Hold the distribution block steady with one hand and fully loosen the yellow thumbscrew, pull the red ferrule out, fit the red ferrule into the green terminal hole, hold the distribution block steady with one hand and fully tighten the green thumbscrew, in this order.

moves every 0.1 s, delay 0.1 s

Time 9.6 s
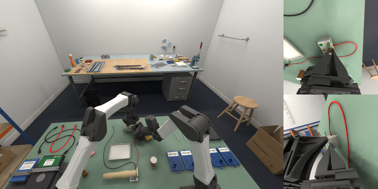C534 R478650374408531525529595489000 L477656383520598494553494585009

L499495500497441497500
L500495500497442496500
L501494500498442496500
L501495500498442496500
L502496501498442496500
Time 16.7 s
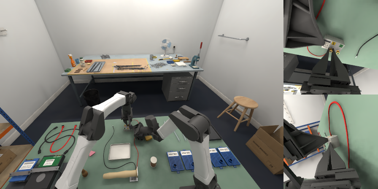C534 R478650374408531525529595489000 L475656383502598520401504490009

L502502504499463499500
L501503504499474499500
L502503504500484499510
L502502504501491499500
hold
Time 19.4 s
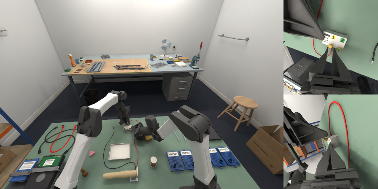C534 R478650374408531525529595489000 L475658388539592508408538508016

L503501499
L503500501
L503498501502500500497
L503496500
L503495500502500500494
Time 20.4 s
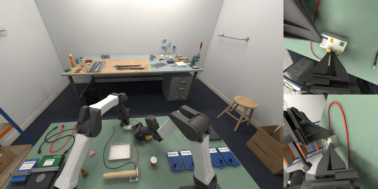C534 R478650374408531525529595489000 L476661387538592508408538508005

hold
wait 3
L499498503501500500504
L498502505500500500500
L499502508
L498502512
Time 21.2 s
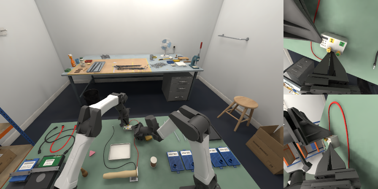C534 R478650374408531525529595489000 L475661387538592508408538508003

L498502514
L498502515
L496502511499499500500
L495502507
L492500503499500500500
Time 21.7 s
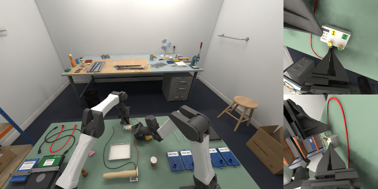C534 R478650374408531526529595489000 L475661392539592509408538508003

L490497500500501500500
L488495501
L489493500501500499500
L492492498
L496490498
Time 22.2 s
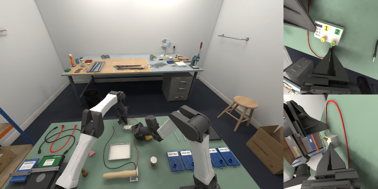C534 R478650374408531526529595489000 L470662393538592507407537508003

L499491499
L501492499
L501494499
L501494499
hold
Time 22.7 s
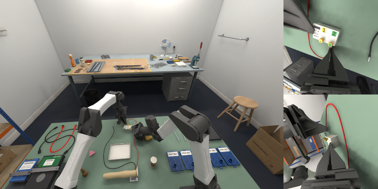C534 R478650374408531526529595489000 L470661391538592508408537508003

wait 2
L502493501
L503492500
hold
L502493499
L502493498
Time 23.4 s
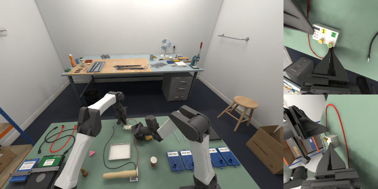C534 R478650374408531526529595489000 L470661390538592508408537508003

L502493496
L502493494
L502493491
L501493489
L502493491
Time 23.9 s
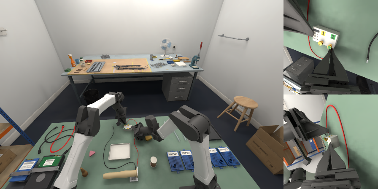C534 R478650374408531526529595489000 L470661389538592509408538508003

L502493494
hold
hold
L502493500
L502493501501500499511
L503492502
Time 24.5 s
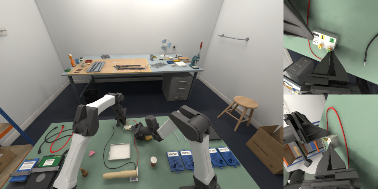C534 R478650374408531525529595489000 L470661387538592509408538508003

hold
hold
L502497500
L499499501499500500500
L496501501
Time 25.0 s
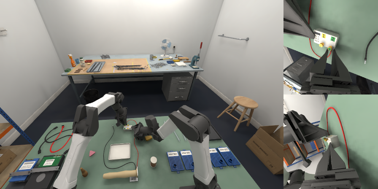C534 R478650374408531525529595489000 L470660387538592509408538508014

L497498502
L496493502499499500500
L497486501500492502500
L499482499500484505503
L498481497499472510500
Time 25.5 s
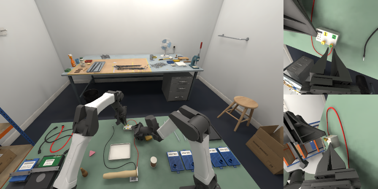C534 R478650374408531525529595489000 L469657388537592510407537505014

L499480495498464513500
L503481493499460514500
L505484492500459514500
L505495492499463513500
L503506493498468512500
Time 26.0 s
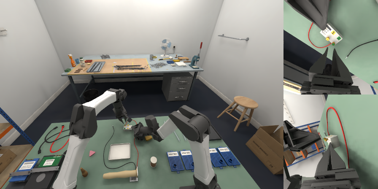C534 R478650374408531525529595489000 L469651386511598519413518455017

L502507496498480507500
L501506500500492503500
hold
L500506499
hold
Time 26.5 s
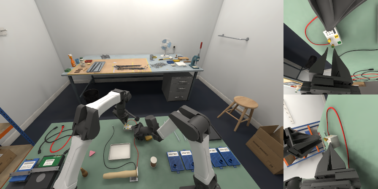C534 R478650374408531525529595489000 L470652384492598518433508426017

hold
L499510496496498501500
L498516493494497501500
L500516495
L501512498498499500497
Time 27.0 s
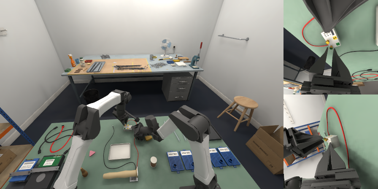C534 R478650374408531525529595489000 L469655382491599514435505424017

L501509499499499500496
hold
L500506499498499500497
L500505499
L501505499499500500497
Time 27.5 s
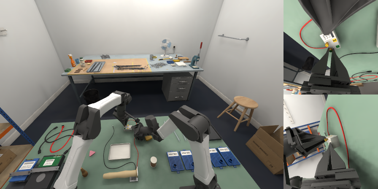C534 R478650374408531525529595489000 L469657382490599513435504424010

hold
hold
L500505499499502500500
L501503499500512500500
L502502499500525500500
L502499499502540500500
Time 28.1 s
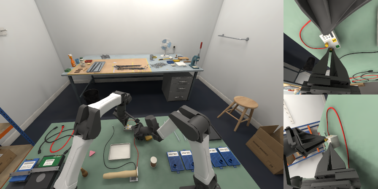C534 R478650374408531525529595489000 L470656382491599514433504426009

L502497499503551501500
L502496499503557501500
L502495499503559501500
L502494499503559501500
L502494499503559501500
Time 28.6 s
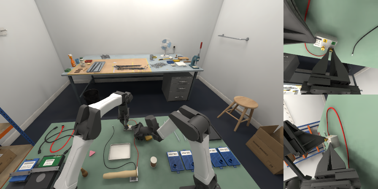C534 R478650374408531525529595489000 L470656382504598520400504503009

L501494498503558501500
L501493497503559501500
L501493498503558501500
L501493498503558501500
L500494498502558502500
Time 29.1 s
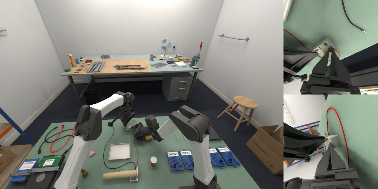C534 R478650374408531525529595489000 L470656383520597512450499587009

L499497498502558502500
L499499498501557502500
L499501498501554502500
L497501499501547502500
L496501500501538503500
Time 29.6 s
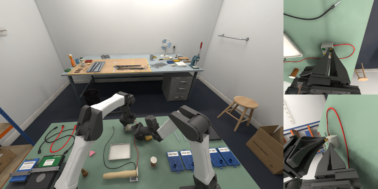C534 R478650374408531525529595489000 L471656382521598496536496593009

L497501500500526502500
L496501501500516502510
hold
hold
L497501501
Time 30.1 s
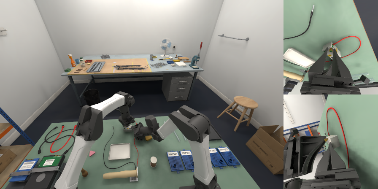C534 R478650374408531525529595489000 L470657382515598489577495564019

hold
L498497500499495500500
L499493499499487500500
L501490501499474499500
L501489502500463498500
L500488503500453498500
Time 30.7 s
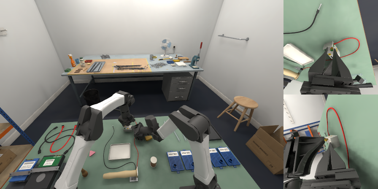C534 R478650374408531525529595489000 L470655382517598490565496576019

L498487504500446497500
L499488503500443497500
L498491503500441497500
L497493503500442498500
L497493502500442498500
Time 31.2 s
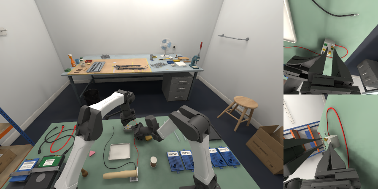C534 R478650374408531525529595489000 L469653382521598505480499598019

L498494502500442498500
L499495502499442498500
L499497501499442498500
L498498501499443498500
L498500501498443499500
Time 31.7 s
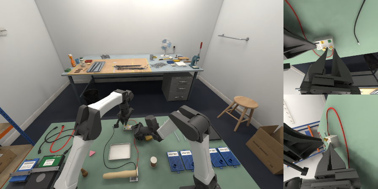C534 R478650374408531525529595489000 L469652382510598518407503536019

L498501501498443499500
L498501503498443499500
L499502505499445499500
L499503504499457500500
L499504502498472501500
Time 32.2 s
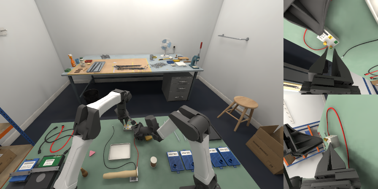C534 R478650374408531525529595489000 L469653382494598517418505442019

L497505502498485501500
hold
L498504501
hold
hold
L498503500500498500500
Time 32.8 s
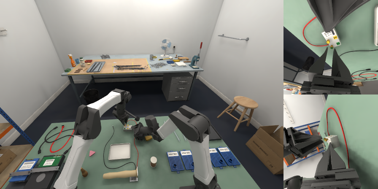C534 R478650374408531525529595489000 L469653383491599514436505424019

L498503499501497499500
L498505499
L498502499501498499497
L499496502502499499496
hold
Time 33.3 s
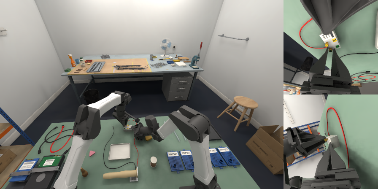C534 R478650374408531525529595489000 L469656382491599513437504422015

L499494502502499499497
hold
L499495502501499499497
hold
hold
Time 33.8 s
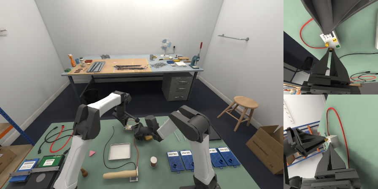C534 R478650374408531525529595489000 L469656382491599513437505422009

L500494502501501499500
L500494501502511499500
L501494501502524500500
L502494500503539500500
L502494500503550501500
L502494500504556501500
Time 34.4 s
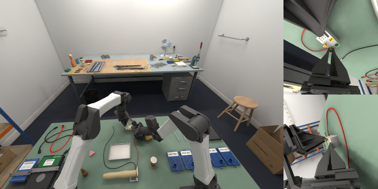C534 R478650374408531525529595489000 L469656382497598517412506452009

L502494499504557501500
L502495499504557501500
L501495499503556501500
L501495497503557501500
L501494497503557501500
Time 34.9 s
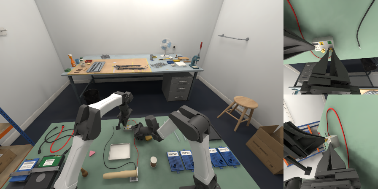C534 R478650374408531525529595489000 L470656382513598518411503546009

L501494498503557502500
L501493499503556502500
L501494499503557501500
L500497499503556501500
R525575476 L500501499502555502500
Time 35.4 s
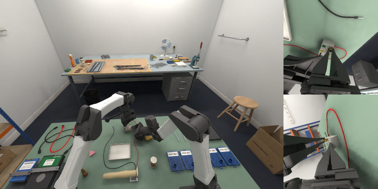C534 R478650374408531525529595489000 L470656382523597504490498599009

L499504499501553503500
L497504500501546503500
L496503501501536502500
L498503500501525502500
L498503500500516502510
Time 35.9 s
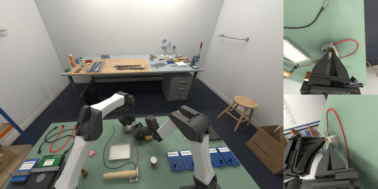C534 R478650374408531525529595489000 L470656382518598491563495578009

L497503501500508501500
hold
hold
hold
L498499501
L498495501
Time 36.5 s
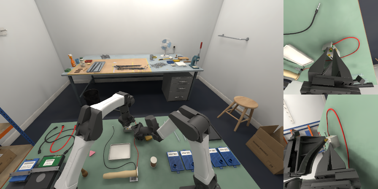C534 R478650374408531525529595489000 L470656382517598490570495571019

L498493502
L498494502
hold
hold
hold
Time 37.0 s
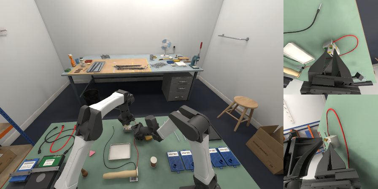C534 R478650374408531525529595489000 L470653382517598490570495571019

R519557482481503485500 L497492502500495500505
R513540489487502490500 L496482502501488498521
R507524495492501494500 L491474500501478498500
R500509498497501498500 L486470496500470498517
R500501499498502498500 L481468494500466498500
R504494500498504498500 L477469493500465497516
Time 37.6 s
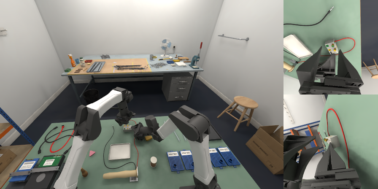C534 R478649374408530526529595490000 L467648381519598493554496584052

R512481501497508499500 L473473490500465498500
R521467502499511500538 L471478489500465498500
R529462502500513501500 L472483490499467498500
R535469501500513501540 L474487491499469498500
R540480502499513500540 L477490493500474499500
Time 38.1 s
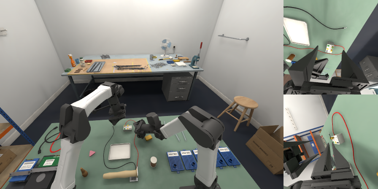C534 R485638376413532537528595485021 L454636377523597505492497600073

R539487503499511499535 L481491494501480499500
R529491502499508500500 L487492496501486499500
R520494501500506500500 L491494498501491500500
R511496501 L494496499501495500500
hold
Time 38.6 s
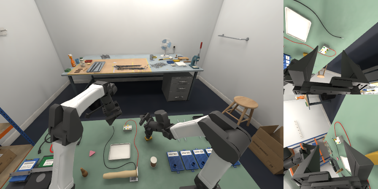C534 R499632376419532549526595480075 L446634374522597510463499593073

hold
L498496501502499500500
hold
hold
hold
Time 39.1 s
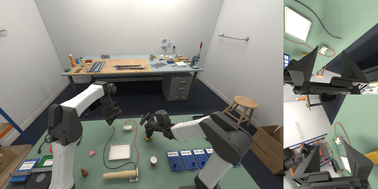C534 R500631377420532551526595480075 L446634374521597510461499592073

hold
hold
hold
hold
hold
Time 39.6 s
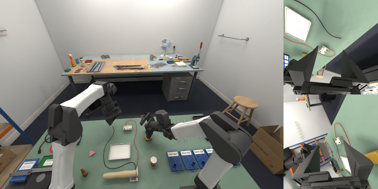C534 R500631377420532551526595480075 L446634374521597510461499592073

done
